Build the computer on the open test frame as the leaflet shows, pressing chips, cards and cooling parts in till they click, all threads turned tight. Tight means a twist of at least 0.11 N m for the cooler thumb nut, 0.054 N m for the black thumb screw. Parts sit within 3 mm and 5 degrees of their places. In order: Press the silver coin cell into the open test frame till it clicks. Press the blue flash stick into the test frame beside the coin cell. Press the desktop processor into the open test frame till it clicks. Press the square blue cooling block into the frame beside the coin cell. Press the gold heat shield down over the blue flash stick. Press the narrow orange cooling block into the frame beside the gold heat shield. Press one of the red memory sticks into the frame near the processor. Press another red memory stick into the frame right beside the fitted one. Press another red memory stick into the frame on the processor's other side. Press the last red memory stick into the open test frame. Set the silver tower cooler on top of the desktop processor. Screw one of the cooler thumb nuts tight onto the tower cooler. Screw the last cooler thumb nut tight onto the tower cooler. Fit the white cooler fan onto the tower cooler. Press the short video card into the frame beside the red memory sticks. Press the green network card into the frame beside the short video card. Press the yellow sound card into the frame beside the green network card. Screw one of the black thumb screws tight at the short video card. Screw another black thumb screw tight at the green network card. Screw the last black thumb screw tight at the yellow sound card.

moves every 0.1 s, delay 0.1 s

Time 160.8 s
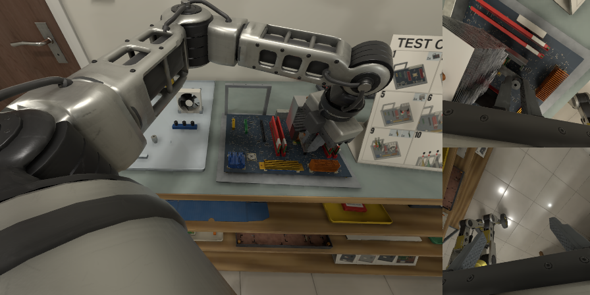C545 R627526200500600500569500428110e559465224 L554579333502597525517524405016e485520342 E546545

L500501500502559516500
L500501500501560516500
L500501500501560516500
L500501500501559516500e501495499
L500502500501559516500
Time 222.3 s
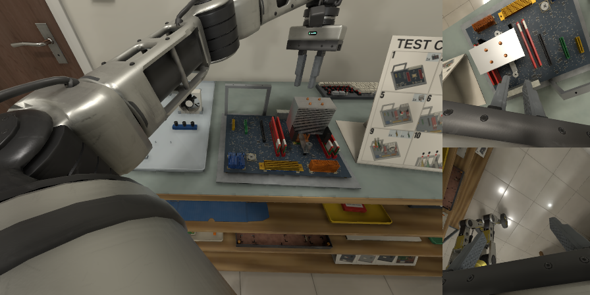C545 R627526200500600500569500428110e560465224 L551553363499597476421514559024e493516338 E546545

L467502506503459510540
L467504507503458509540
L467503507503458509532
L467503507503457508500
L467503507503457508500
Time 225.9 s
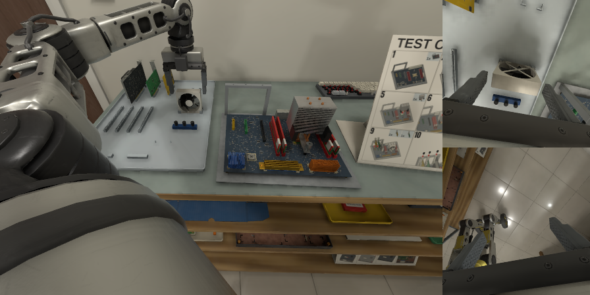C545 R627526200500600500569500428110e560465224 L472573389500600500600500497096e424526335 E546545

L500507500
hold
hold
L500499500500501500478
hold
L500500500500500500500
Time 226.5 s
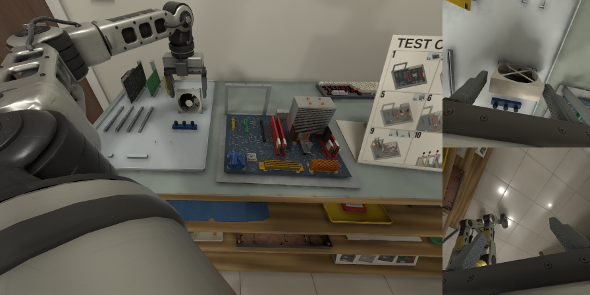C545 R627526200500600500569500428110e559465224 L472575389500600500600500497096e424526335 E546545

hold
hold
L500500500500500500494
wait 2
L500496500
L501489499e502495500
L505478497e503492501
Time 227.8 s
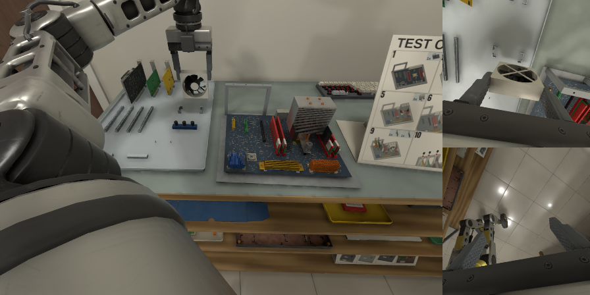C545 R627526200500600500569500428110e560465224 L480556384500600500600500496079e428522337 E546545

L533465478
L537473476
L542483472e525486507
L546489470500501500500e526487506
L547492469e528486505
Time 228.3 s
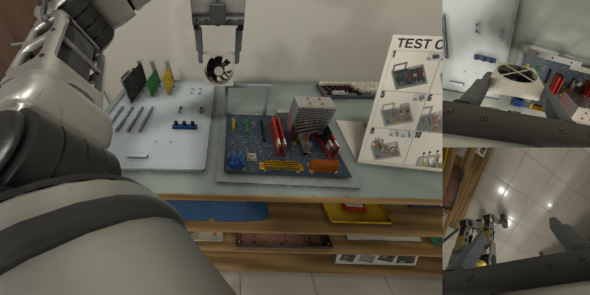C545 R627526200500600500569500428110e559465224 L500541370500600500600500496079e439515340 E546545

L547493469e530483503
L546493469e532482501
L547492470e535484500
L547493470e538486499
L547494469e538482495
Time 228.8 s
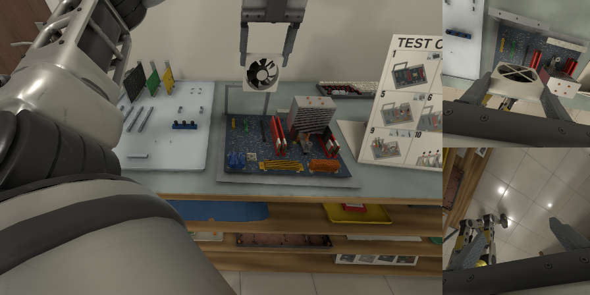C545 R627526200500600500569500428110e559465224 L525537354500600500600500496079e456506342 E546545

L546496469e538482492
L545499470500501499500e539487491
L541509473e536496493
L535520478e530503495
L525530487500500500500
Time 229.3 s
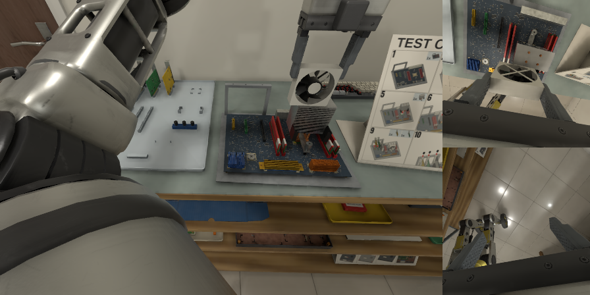C545 R627526200500600500569500428110e559465224 L548538338500600500600500495079e476499338 E546545

L516534495
L508527501
L503516504
L501507503
hold
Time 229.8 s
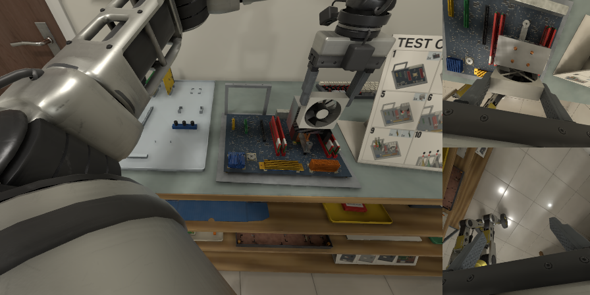C545 R627525200500600500569500428110e559465224 L554551337500600500600500495079e483504338 E546545

hold
hold
L499501502500501500500
L499503503500502500500
L499506503
L500509501
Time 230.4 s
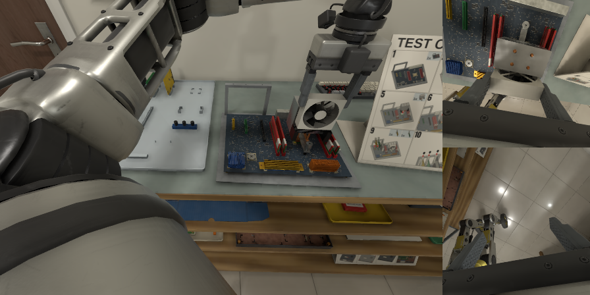C545 R627525200500600500569500428110e559465224 L554552338500600500600500493079e482505339 E546545

L500514500
L500519500
L500517500
L500511500
L500505500
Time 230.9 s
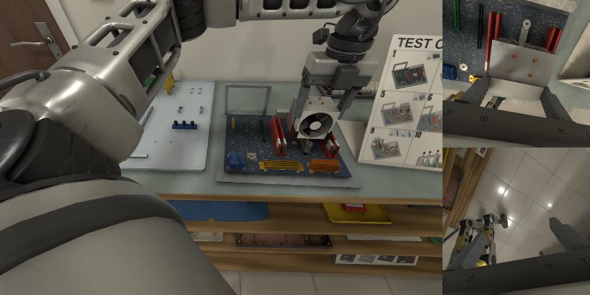C545 R627525200500600500569500428110e559465224 L554560338500600500600500493079e482508340 E546545

hold
L500501500
hold
L500501500500500500515
hold
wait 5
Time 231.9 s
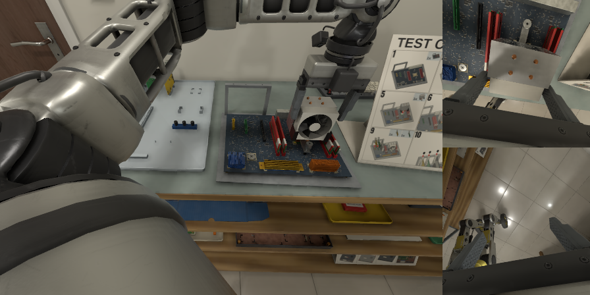C545 R627525200500600500569500428110e559465224 L554561338500600500600500493094e482509340 E546545

hold
L500495500
L499489500
L497481502
L492476505
L480479512501500500500
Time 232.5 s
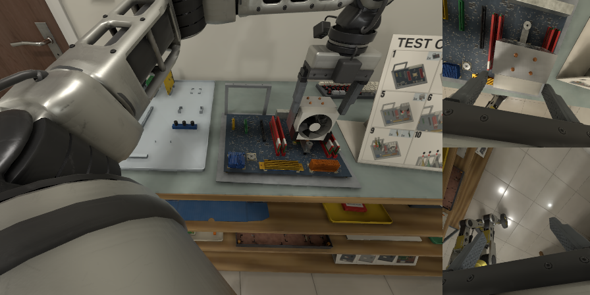C545 R627525200500600500569500428110e559465224 L554557338500600500600500493094e482507340 E546545

L468486519503500500460
L458493525504499500460
L453498528504499500466
L450501529503500500500e452505503
L449502529504500500500
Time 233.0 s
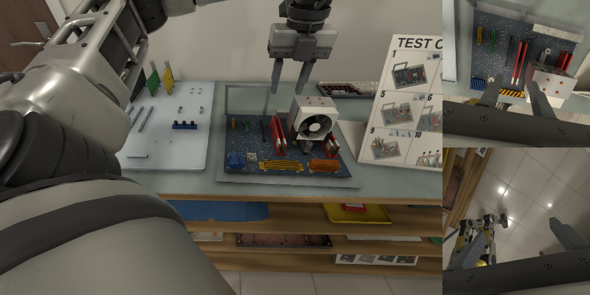C545 R627525200500600500569500428110e560465224 L534550350501600506600500494046e465507342 E546545

L450502529504500500500
L450503529504499501500
L450503529504499501500
L450504529504500500500
L450504529504500500500
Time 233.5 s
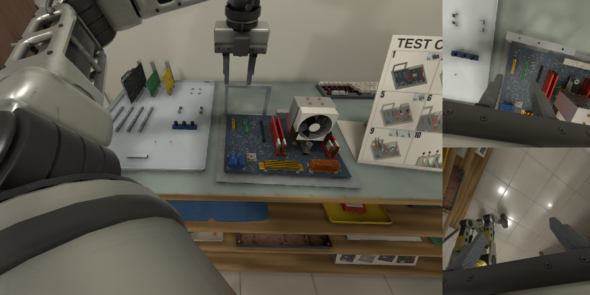C545 R627526200500600500569500428110e560465224 L507552366501599513600500494046e441513341 E546545

L450504530504499500500
L451503530504499500500
L451503529504500500500
L450503529504500501500
L450504529504499501500
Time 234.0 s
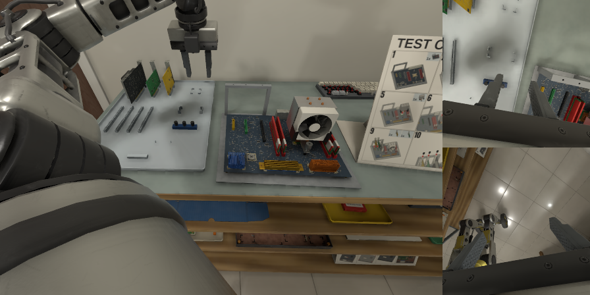C545 R627526200500600500569500428110e560465224 L480554381501598520600500495046e423521334 E546545

L450504529504499500500
L450504529505500500500
L450503529505500500500
L451503529504499500500
L451503530504499500500
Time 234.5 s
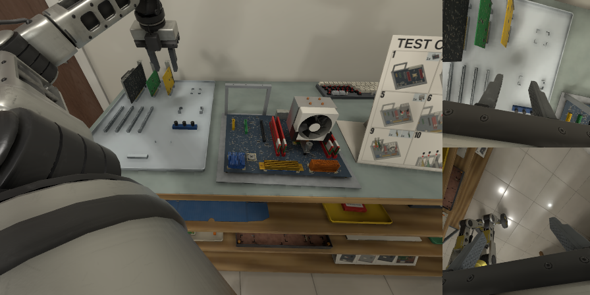C545 R627526200500600500569500428110e560465224 L456556395501596526600500495046e413527328 E546545

L450504530504500500500
L450503529505500500500
L451503529505499500500
L453503528504499500500
L457503527504500500500
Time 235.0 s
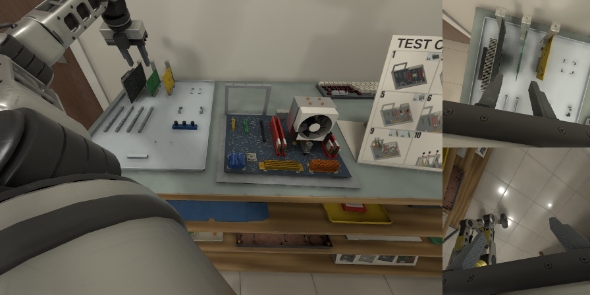C545 R627526200500600500569500428110e560465224 L427558412502594534600500497046e412528326 E546545

L467502521
L479501513503500501500
L491499507
hold
hold
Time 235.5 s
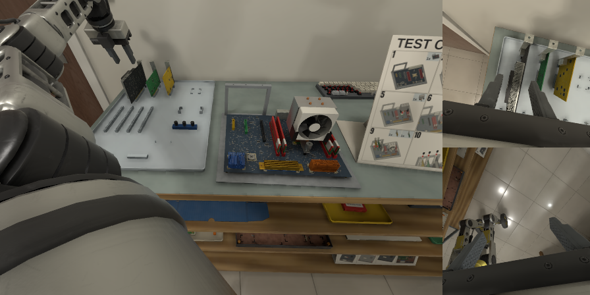C545 R627526200500600500569500428110e560465224 L414558420501593537600500497046e416526329 E546545

hold
hold
hold
L501501500
hold
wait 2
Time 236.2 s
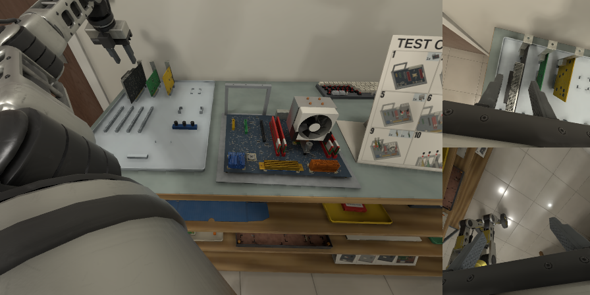C545 R627526200500600500569500428110e560465224 L414559420501593538600500497046e416526329 E546545

L500504500
L500510500
L500517500
L500521500
L500522500
L500520500
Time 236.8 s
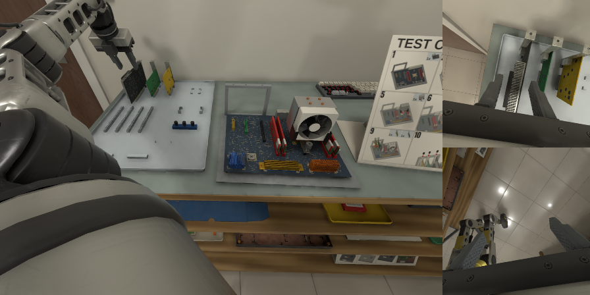C545 R627526200500600500569500428110e560465224 L414565420501593538600500497046e415527328 E546545

L500515500
L500509500
L500504500
hold
hold
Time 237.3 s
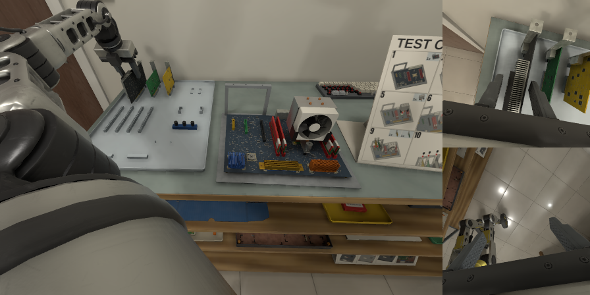C545 R627526200500600500569500428110e560465224 L414572420501593538600500497046e414528328 E546545

L500500500500500500460
L500500500500500500460
L500500500500500500469
hold
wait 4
L500495500
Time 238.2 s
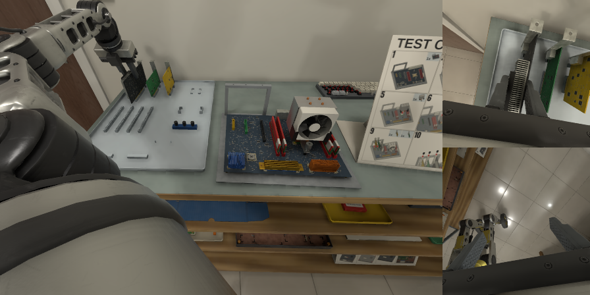C545 R627526200500600500569500428110e560465224 L414572420501593538600500497027e414528328 E546545

L500489500
L502478498
L505468495
L510459490
L515455485
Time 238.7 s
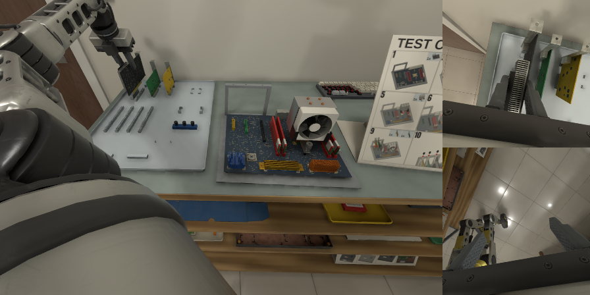C546 R627526200500600500569500428110e560465224 L416562419501593538600500497027e414527328 E546545

L521458480
L526465475
L532478470
L538488466
L542495464
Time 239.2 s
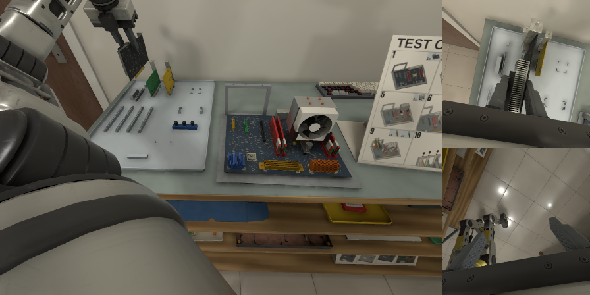C545 R627526200500600500569500428110e560465224 L429544406501592538600501497027e411527325 E546545

L545497463499501499500
L546498464e499503498
L547498466e503501502
L549498468e506497507
L549498469e509493510
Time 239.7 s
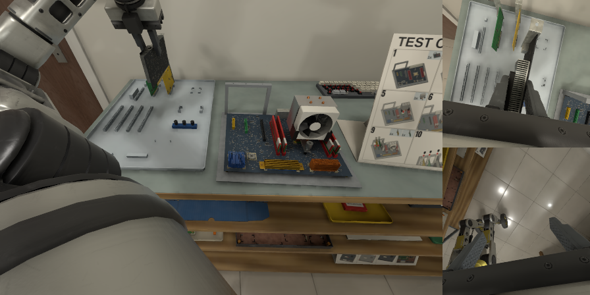C546 R627525200500600500569500428110e559465224 L452542388501592538600500496027e408529323 E546545

L550498470
L550498471
L552498473
L552498474499501500500e526486518
L552497476e530482519
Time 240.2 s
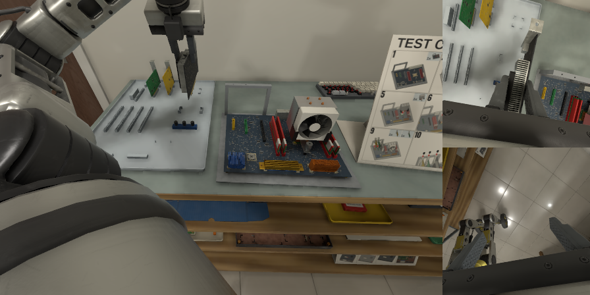C545 R627526200500600500569500428110e559465224 L479541373501593538600500496027e416525330 E546545

L552496478
L553498480
L553499481
L554499482
L553501484
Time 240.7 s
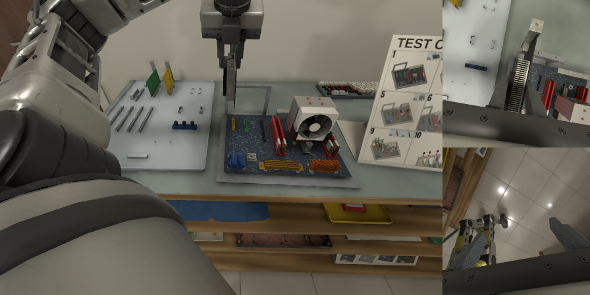C545 R627526200500600500569500428110e559465224 L507540362501593537600500495027e436516340 E546545

L547508488e540490507
L537517492500501500500e530495504
L523528497
L511537502
L503541504
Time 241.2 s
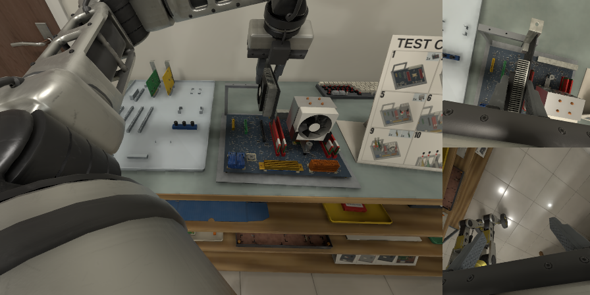C545 R627526200500600500569500428110e559465224 L526550357502593537600500495027e455513344 E546545

L500537505
L499527503
L499516502
L500507500
L500501500
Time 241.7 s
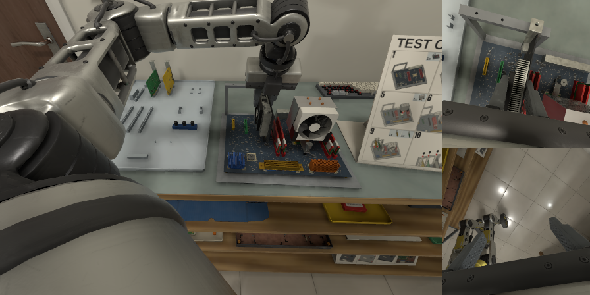C545 R627526200500600500569500428110e560465224 L527565359502593537600500495027e454519344 E546545

hold
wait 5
L500500500
L500502501
L500504501
L499505501
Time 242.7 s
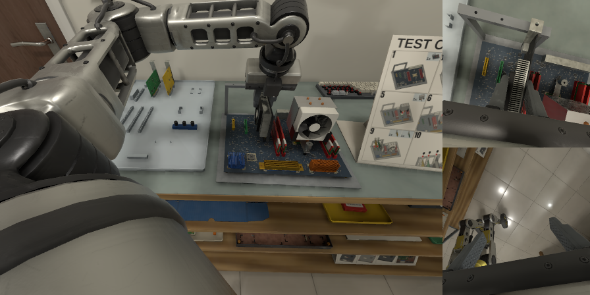C545 R627526200500600500569500428110e560465224 L527565359502593537600500495027e454520345 E546545

L499507500
L500508500
L500508499500500500500
L500507500
hold
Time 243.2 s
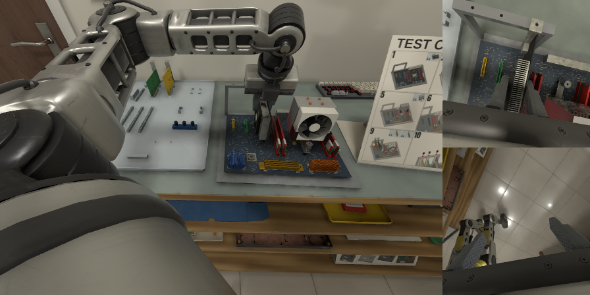C545 R627526200500600500569500428110e560465224 L527568360502593537600500495027e454521345 E546545

L500507500
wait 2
L500511500
L500515500
L500519500
L500522500
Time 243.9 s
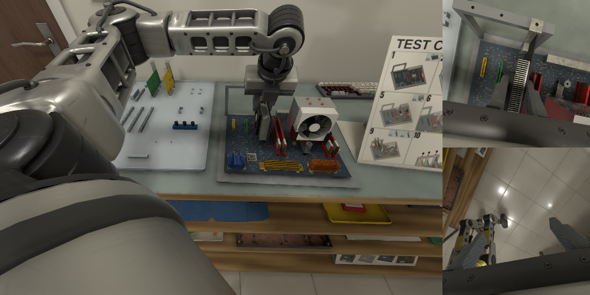C545 R627526200500600501569500428110e560465225 L527568360503592538600499494027e454521345 E546545

hold
L500521500
L499515500
L499508500
L500502499
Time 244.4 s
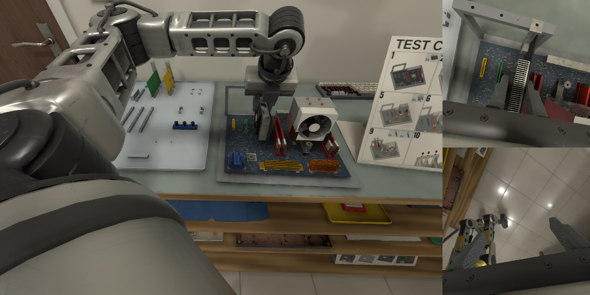C545 R627526200500600501569500428110e560465225 L527568360503592539600499495027e454521345 E546545

L500498499
L500497499
hold
hold
L500497499499500500510
L500497499499500500509
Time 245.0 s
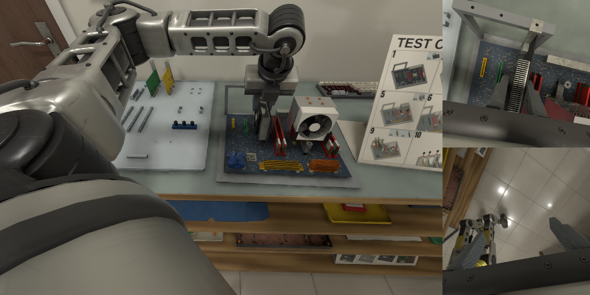C546 R627526200500600500569500428110e559465224 L527568360502592539600500495027e454521345 E546545

L499500499
hold
hold
hold
hold
hold
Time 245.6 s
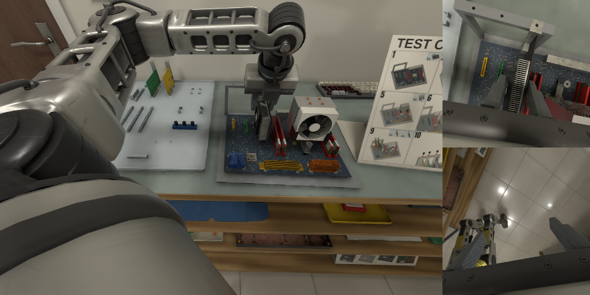C545 R627526200500600500569500428110e559465224 L527568360502593538600500495036e454521345 E546545

hold
L500501501
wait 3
L500496499
L500490500e500492499
L499483501
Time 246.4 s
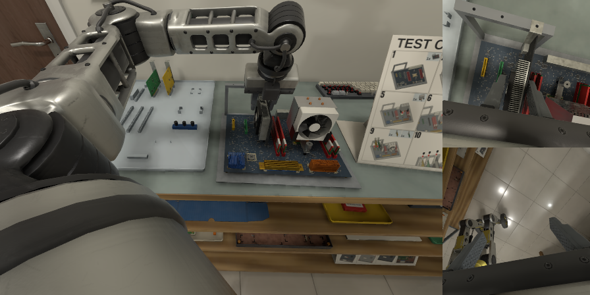C545 R627526200500600500569500428110e560465224 L527567360502593538600500495036e454521345 E546545

L495479504
L485481510
L474486518500500500491
L464492525
L459497529
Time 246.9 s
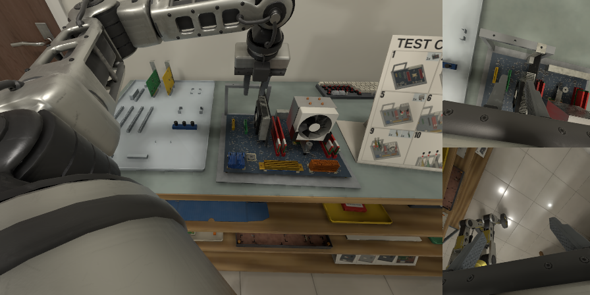C545 R627526200500600500569500428110e559465224 L519558365502593538600500495027e448518343 E546545

L456499530
L456499530
L456500531500499500500
L456502531
L456503530
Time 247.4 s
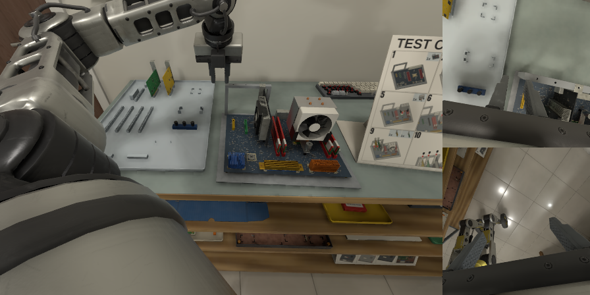C545 R627526200500600500569500428110e560465224 L495558381502593537600499495027e430522338 E546545

L456504530
L456505530
L456506531
L456506530500499501500
L456506530
